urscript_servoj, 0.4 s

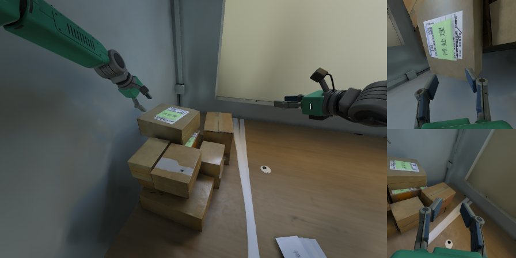R joints 88 56 101 110 55 35 31, 648 -212 469, 80 51 -33, 57 -81 14, 40. L joints 140 13 3 83 7 -26 64, 695 334 404, 54 -16 -83, -82 14 -56, 58. Torso joints 387. Base. Head 10 33. Camera 133 14 661, 82 15 -55, 18 -98 0
servoj([1.5399, 0.9712, 1.7621, 1.9196, 0.9554, 0.6184, 0.5356]) # right
rq_move(167) # right
servoj([2.4448, 0.2292, 0.0457, 1.4462, 0.1233, -0.4490, 1.1166]) # left
rq_move(127) # left
set_torso([0.387])
set_base([0.000, 0.000, 0.0000])
set_head([0.1762, 0.5757])

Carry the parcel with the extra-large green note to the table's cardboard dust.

servoj([1.6758, 0.7133, 1.6625, 1.8126, 1.0388, 0.8588, 0.3718]) # right
rq_move(196) # right
servoj([2.3856, 0.2449, 0.0534, 1.3475, 0.1146, -0.4945, 1.0906]) # left
rq_move(148) # left
set_torso([0.386])
set_base([0.000, 0.000, 0.0001])
set_head([0.1744, 0.5761])
